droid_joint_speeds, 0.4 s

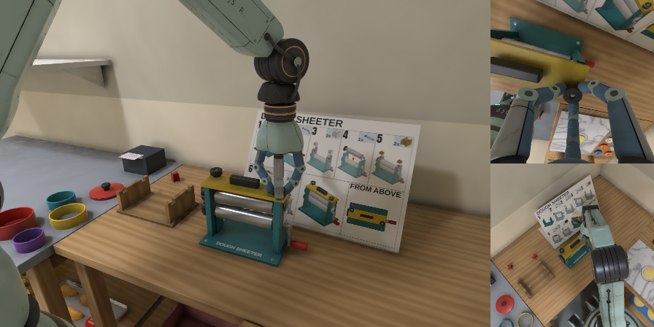R joints 35 18 103 5 51 66, 371 -274 168, -1 -2 -100, -25 -97 2, 23, tips 0 -19 146, 18 9 146, -16 12 146. Torso joints 243. Base. Camera -133 -422 448, 84 37 -39, 40 -92 -2

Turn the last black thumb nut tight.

[0.00, 0.00, 0.00, 0.01, 0.01, 0.64, 0.94, 0.000, -0.001, 0.003, -0.001, 0.003, 0.000, 0.000, -0.003, -0.001, 0.000, 0.000, 0.000, 0.000]
